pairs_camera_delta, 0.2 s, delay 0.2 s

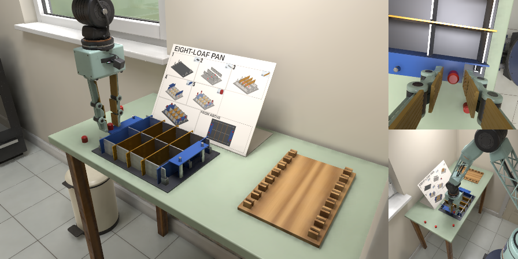R -274 -27 1016, 0 88 47, -63 37 -69, 38. Base. Camera 542, -1 -88 -47

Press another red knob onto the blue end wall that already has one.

position x=-26 y=-32 z=-12 rotation rx=+0.1 ry=+0.0 rz=+0.0 | base forward=+0 left=+0 turn_left=+0.0
